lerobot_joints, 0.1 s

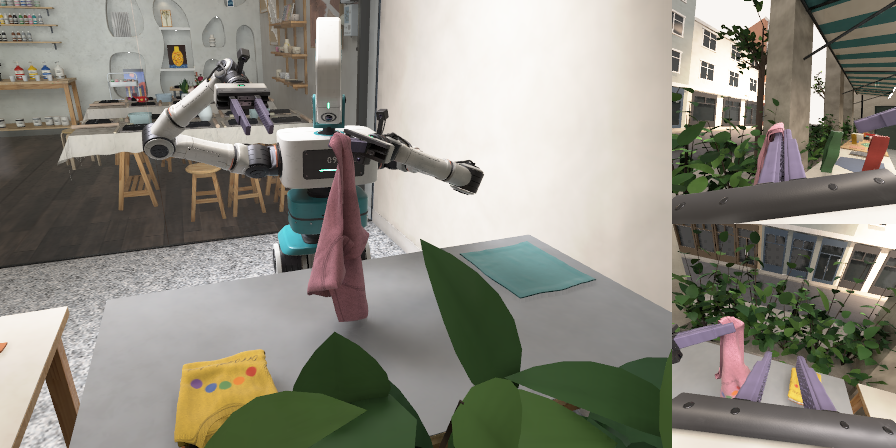R joints 136 68 -76 119 89 -81 42, 459 -255 1291, 90 20 -40, 23 -97 3, 43. L joints 85 28 -65 114 14 -39 81, 540 -90 1264, 66 -72 22, -75 -63 20, 3. Torso joints 284. Base. Camera 1498 -323 1478, -90 22 -38, 24 97 0
{"right_j1.pos": 135.8, "right_j2.pos": 68.2, "right_j3.pos": -75.6, "right_j4.pos": 119.1, "right_j5.pos": 88.7, "right_j6.pos": -81.1, "right_j7.pos": 42.2, "right_grip.pos": 33, "left_j1.pos": 84.5, "left_j2.pos": 27.7, "left_j3.pos": -64.5, "left_j4.pos": 114.2, "left_j5.pos": 13.5, "left_j6.pos": -38.7, "left_j7.pos": 80.7, "left_grip.pos": 2, "t1.pos": 283.7, "forward.pos": 0.0, "left.pos": 0.0, "turn_left.pos": 0.0}

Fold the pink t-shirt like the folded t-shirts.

{"right_j1.pos": 130.9, "right_j2.pos": 77.2, "right_j3.pos": -74.6, "right_j4.pos": 122.2, "right_j5.pos": 93.3, "right_j6.pos": -72.5, "right_j7.pos": 34.1, "right_grip.pos": 36, "left_j1.pos": 94.6, "left_j2.pos": 32.8, "left_j3.pos": -68.6, "left_j4.pos": 114.4, "left_j5.pos": 30.1, "left_j6.pos": -39.2, "left_j7.pos": 75.3, "left_grip.pos": 1, "t1.pos": 283.7, "forward.pos": -0.1, "left.pos": 0.0, "turn_left.pos": 0.0}
